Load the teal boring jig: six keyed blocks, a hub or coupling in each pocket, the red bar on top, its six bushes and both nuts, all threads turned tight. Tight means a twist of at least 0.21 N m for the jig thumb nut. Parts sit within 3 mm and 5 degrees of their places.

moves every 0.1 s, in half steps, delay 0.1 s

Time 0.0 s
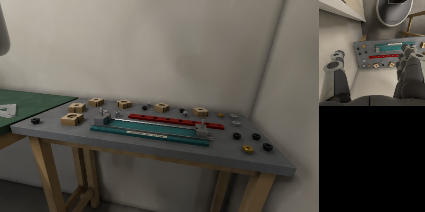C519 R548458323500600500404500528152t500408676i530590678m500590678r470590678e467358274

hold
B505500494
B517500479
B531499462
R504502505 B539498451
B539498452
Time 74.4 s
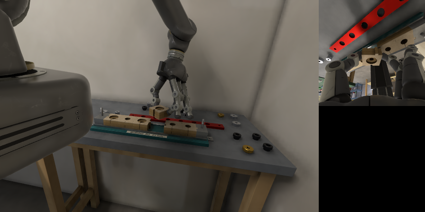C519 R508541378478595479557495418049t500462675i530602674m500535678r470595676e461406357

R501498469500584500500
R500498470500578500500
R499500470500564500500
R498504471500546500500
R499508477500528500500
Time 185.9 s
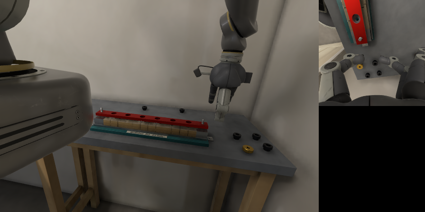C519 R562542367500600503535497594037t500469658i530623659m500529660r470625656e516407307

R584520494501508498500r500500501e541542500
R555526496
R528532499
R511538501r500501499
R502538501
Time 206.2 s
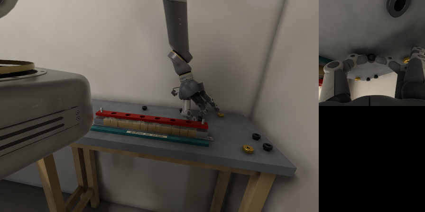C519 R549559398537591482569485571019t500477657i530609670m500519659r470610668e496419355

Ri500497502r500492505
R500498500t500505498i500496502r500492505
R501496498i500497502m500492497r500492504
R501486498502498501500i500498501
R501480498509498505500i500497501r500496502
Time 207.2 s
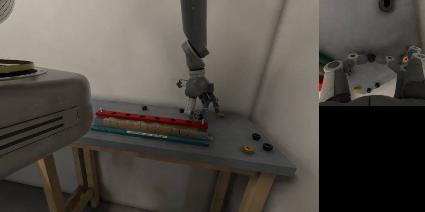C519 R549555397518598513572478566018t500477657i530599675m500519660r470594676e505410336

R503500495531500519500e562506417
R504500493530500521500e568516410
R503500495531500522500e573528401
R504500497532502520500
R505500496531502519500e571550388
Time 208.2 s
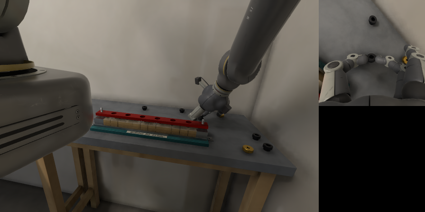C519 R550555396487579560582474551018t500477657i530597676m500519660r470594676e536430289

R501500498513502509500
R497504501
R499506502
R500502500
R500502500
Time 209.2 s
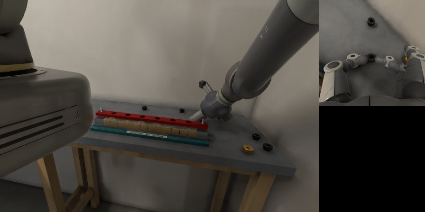C519 R550558396484572567584475548018t500477657i530597676m500519660r470594676e540443278

R503504495
R503504495
R503502495
R503502495
R503502495
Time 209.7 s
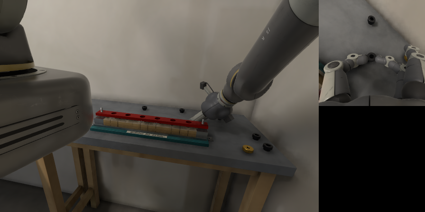C519 R551558394484572567584475548018t500478657i530597676m500519660r470594676e540443277

hold
hold
hold
Rt500503499i500499500m500496498
R500498500t500501500i500499500m500499500
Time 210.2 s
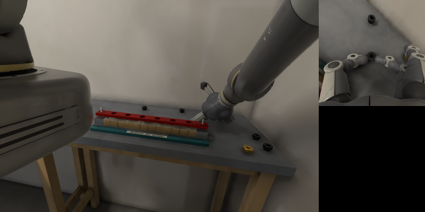C519 R551558394484572567584475548018t500478657i530596676m500519660r470594676e540443276

Rt500498500i500501500m500501500
Rt500497500i500501500m500503500
Rt500495500m500504500
R500496500t500493500i500506497m500508500r500507497
R500486500t500492501i500515491m500510500r500518490
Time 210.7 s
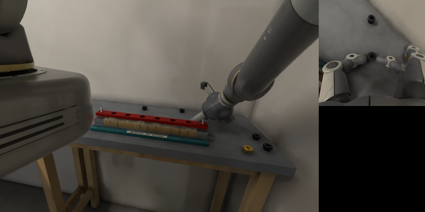C519 R551558394484572567584475548027t500473658i530598675m500523660r470596676e540443276

R500474500i500516490r500520488
R499468502t500496500i500516489r500518488
R499470502i500514489r500512491
R500478500i500510492r500509493
R500488500i500506495
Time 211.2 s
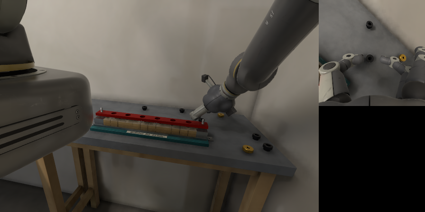C519 R551550394484572567584475547040t500467657i530621660m500531660r470621660e538437276

R500494500i500503497r500504497
hold
Ri500501499
hold
Ri500501500
hold
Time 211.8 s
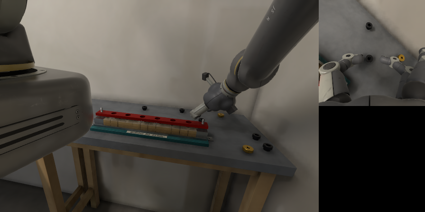C519 R551550394484572567584475548041t500467658i530625656m500531660r470625657e538437275

Rt500505500m500495499
R499502502491498495500t500502500i500499501m500497499r500499501
R499504502480496491500t500504499i500496503m500495498r500497503
R498506504467498489500t500499500i500499500m500499500r500500499
R499504506459498487500t500501500i500499500m500497500r500499500e451416626
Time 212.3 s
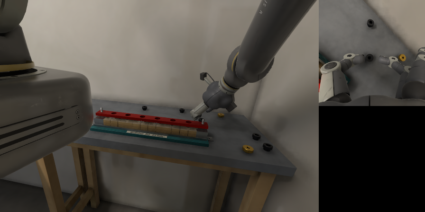C519 R551551394487582556582477552033t500470657i530622659m500527659r470623659e534426289

R501502507456498485500t500502501i500503498m500499501r500502498e445432625
R502502505456498485500t500501500i500501499m500499500r500501499
R502502505455500487500t500502500i500501499m500500501r500501499e444464618
R502502505455502487500i500499501m500498499r500500501e453484606
R503504504459502487500i500501499m500500501r500501500
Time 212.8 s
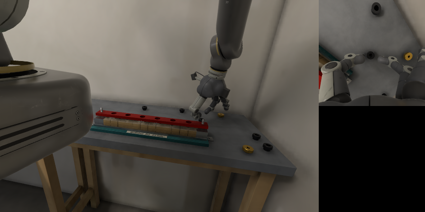C519 R551553395497598519580490560031t500471658i530624657m500525660r470624657e520415319

R500504504465502490500t500501500
R499506502476502494500
R500508500
R501506498
hold
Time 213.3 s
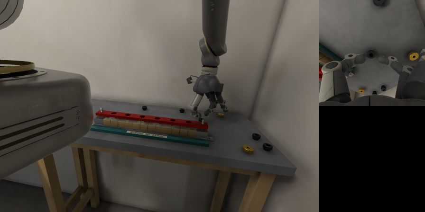C519 R551554395502600502580497560031t500472658i530625657m500526661r470624658e515416331

R499502502
R500502500
hold
hold
hold
R500508500
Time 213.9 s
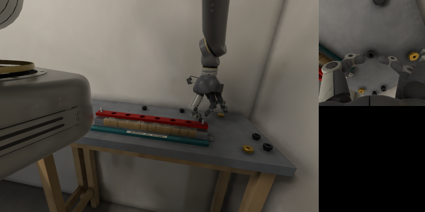C519 R551554395503600502580497560031t500472658i530625656m500526661r470624658e515416332

R501514498
R501516498
R500512500
hold
hold
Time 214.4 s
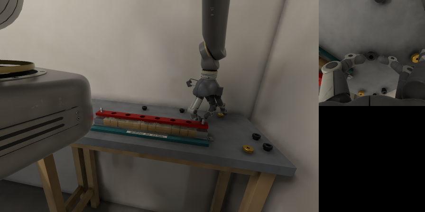C519 R551558395502600502580497560031t500472658i530625656m500526661r470624658e516418333

hold
Rt500508500m500491500
Rt500501500i500500501m500498499
Rt500502499i500498502m500496498r500499500
Rt500505500i500500501m500494500r500501499
Rt500509500m500495500
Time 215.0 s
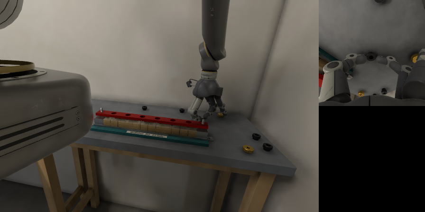C519 R551558395503600502580497560020t500476658i530624658m500520660r470621661e516418333

Rt500504500m500496500
Rt500499499
Rt500500498i500497503m500494497r500500499
Rt500503497i500493506m500491495r500496503
Ri500493506m500492496r500492506
Rt500505497i500492506m500492496r500493505
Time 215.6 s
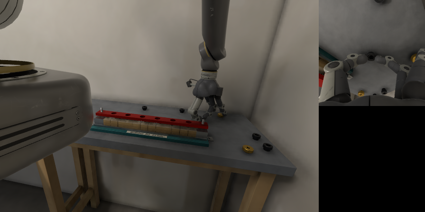C519 R551558395503600502580497560018t500477658i530620661m500518660r470616664e516418333

Ri500492506r500496503
R500492500i500492506
R498480499t500505498i500492505r500501499
R486470492501500498500i500492505
R465466481502500496500i500493504
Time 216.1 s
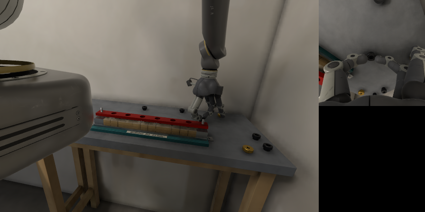C519 R551555394503600502580496560018t500477658i530608670m500518660r470606671e514415331

R441466470502500496500i500493504r500503498
R422466459503500495500
R411468453504500493500i500495502m500492496
R406470451507500492500
R406472451506498494500i500496501r500503498
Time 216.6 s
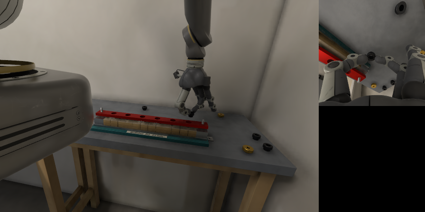C519 R534547386508600506580490559017t500477658i530600674m500518660r470605672e501401326

R406474451504498493500i500496501
R413478454504500493500
R422484459503500495500
R438492468
R457502479500500500500
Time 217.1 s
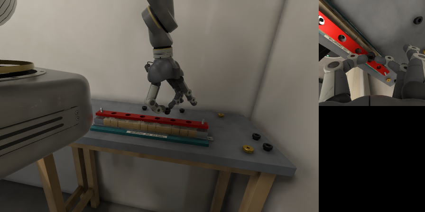C519 R508540372516598512578481559017t500477658i530594676m500517660r470605672e475386317

R475508488
R489508494
R498508499
R500506500
R500504500
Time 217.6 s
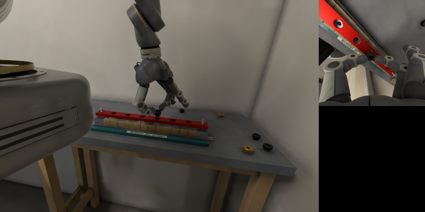C519 R503541369515598511578481559017t500477658i530594676m500517660r470605672e474386318

hold
hold
hold
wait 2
R502504501496500500500
R502508501490502501500
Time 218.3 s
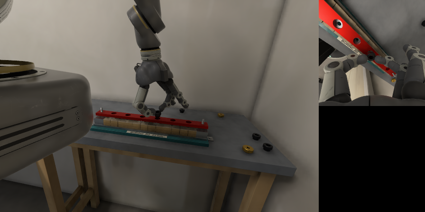C519 R503542369515598511578481559017t500477658i530594676m500517660r470605672e475387319

R499508502
R499506502497500501500
R499504497496500503500
R501504498494500506500
R504506502491500511500
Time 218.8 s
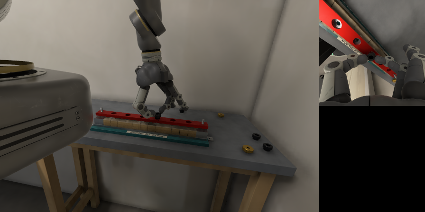C519 R503544369513599505579486560017t500477658i530594676m500517660r470605672e478389322

R503506504489500517500
R503504504490500515500
R503502504494500511500
hold
R500500500
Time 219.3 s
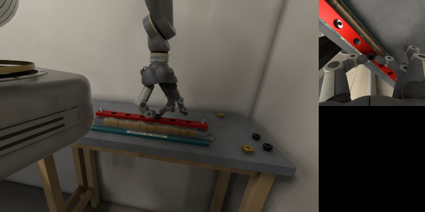C519 R504545370502600497580500560017t500477658i530594676m500517660r470605672e486392322

hold
hold
R500502500t500503499m500496499r500502499
Rt500500499m500499500r500501500e509502500
R500500500t500498500m500502500
R501496498t500497500m500503500
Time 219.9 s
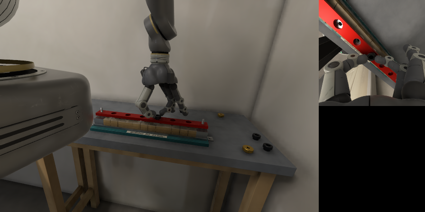C519 R504545370502600497580500560018t500476658i530594676m500518660r470605672e487392322

R501488498t500495500i500504498m500507500r500502499
R501478498i500514493m500507500r500508494
R508470498500498500500i500522488r500514490
R523470495500494500500t500499500i500518489r500510492
R554480489500484500500i500513491r500510492
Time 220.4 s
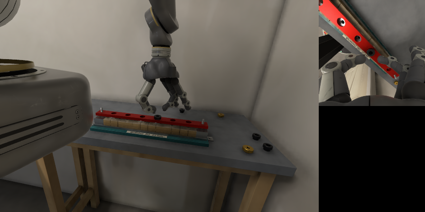C519 R506539369503600498578499562030t500472658i530614665m500525660r470617664e484389317

R583494482500472500500i500510492r500505496
R606506478500458500500r500510492
R616512477502446501500i500505496r500505496
R617514473502442501500r500504496
R617514473503442499500e572538460
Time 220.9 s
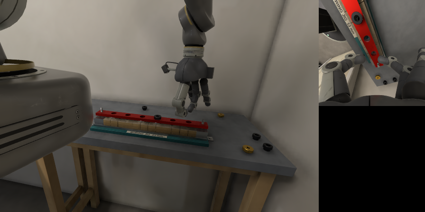C519 R535540363502600500546499589031t500472658i530625657m500526660r470623659e499395311

R616514475503442499500
R617514473503442499500
R617514473503444499500
R616514475502444501500
R616516475502444501500
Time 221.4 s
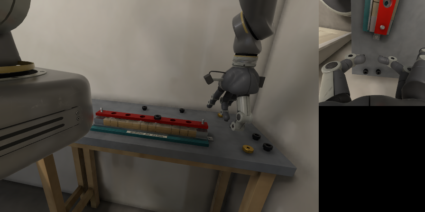C519 R568544356500600503492497600031t500472658i530625657m500526660r470624657e519409299

R613518478501446498500
R598520479501458498500
R575522484500472500500
R546528491501486498500e529542493
R520532497
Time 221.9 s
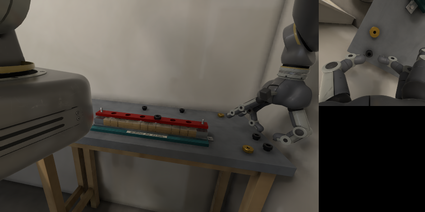C519 R591551352498600503459496591031t500472658i530625657m500526660r470625657e532425295

R504524500
R499512502
R500504500
R500502500
R500502500
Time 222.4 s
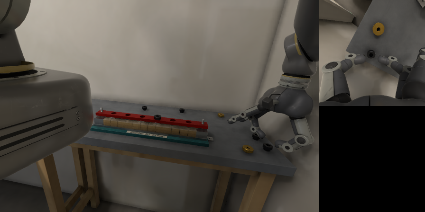C519 R592554351499600504459496591031t500472658i530625657m500526660r470625657e534427295

hold
hold
hold
R500508500
R500514500
R500516500
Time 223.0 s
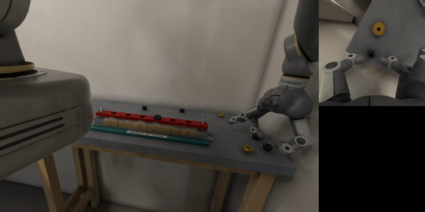C519 R592556351499600504459496591031t500472658i530625657m500526660r470625657e534428296

R497512501
R497506501
R500502500
hold
hold
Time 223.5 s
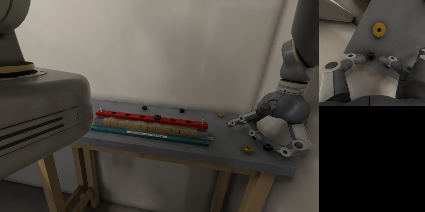C519 R592558352499600504459496591031t500472658i530625657m500526660r470625657e535429296

Rt500504500m500496500
Rt500512500m500488500
Rt500502499i500498501m500497498r500499501
Rt500498500i500499500m500498500r500501500
Rt500498499m500497499r500500501
Rt500502499i500498502m500494498r500495504
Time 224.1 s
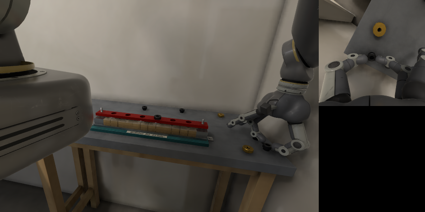C519 R592558352499600504459496591021t500475658i530623658m500520660r470625656e535429296

Rt500504498i500496504m500493497r500493506
Ri500494505m500495498r500492506
Rt500504499i500492506m500494498r500492506
R500498500i500492506r500492506
R500494500t500505498i500492505m500492497r500492505
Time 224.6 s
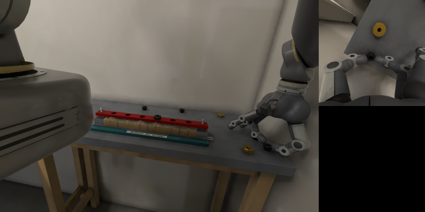C519 R592558352499600504459496591018t500476658i530616663m500517660r470614665e535429296

R500484500t500506498i500492505r500492505
R497470501i500492505r500492505
R493462501i500493504m500492496r500492505
R485460503499498502500i500493504r500492505
R458464509501498503500i500493504r500494503
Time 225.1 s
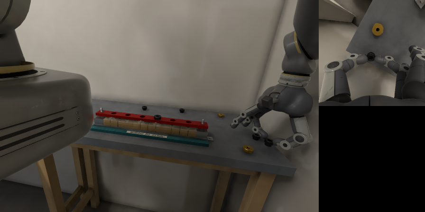C519 R591551352499600504459496591017t500477658i530604671m500517660r470602673e532424295

R431466517505500503500
R409468520507500504500i500494503r500498501
R399472522507498504500r500497501e461450480
R395476524507498504500
R396476523509500505500
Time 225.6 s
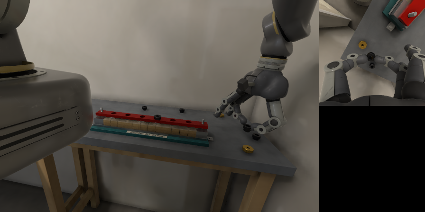C519 R569542357497600509458491590017t500477658i530596675m500517660r470596676e521410291

R395474524509498505500
R396476523508498507500
R401480523506498506500
R411486521507498504500
R427496517
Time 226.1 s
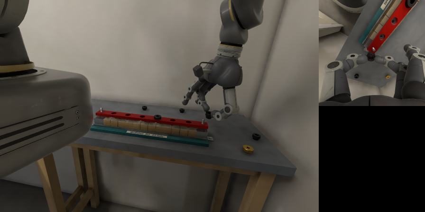C519 R540536363493599515457483589017t500477658i530596675m500517660r470594676e508399290

R448506512503500504500
R473518508
R492528502
R498524499
R500514500
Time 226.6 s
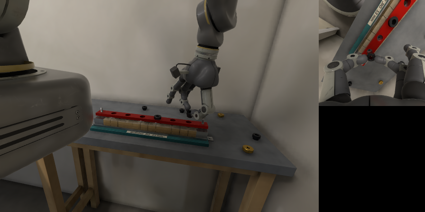C519 R530540365492598517457481588017t500477658i530596675m500517660r470594676e509399293

R500506500
R500504500
hold
hold
hold
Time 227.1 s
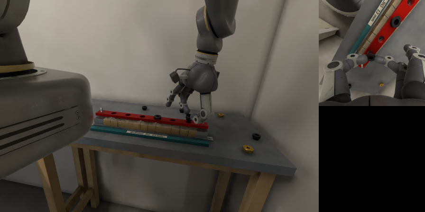C519 R530542365492598517457481588017t500477658i530596675m500517660r470594676e510400293

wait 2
R500500500495500497500
R497502501492500493500
R496502503492500493500
hold
R500498500498500499500
